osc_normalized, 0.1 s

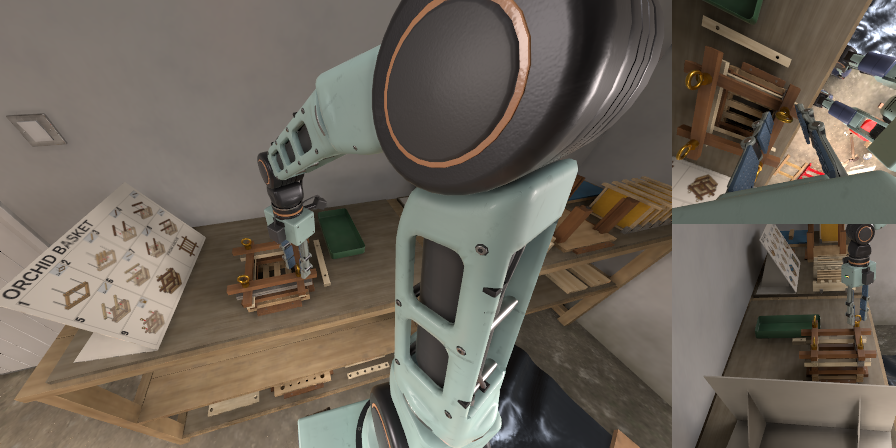R 401 131 166, 0 0 -100, -76 -65 0, 42. Base. Camera 3 116 630, 75 -17 -64, -22 -98 0

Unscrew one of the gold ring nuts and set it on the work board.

[0.000, -0.001, 0.003, 0.005, 0.013, -0.357, 0.39, 0.000, 0.000, 0.000]
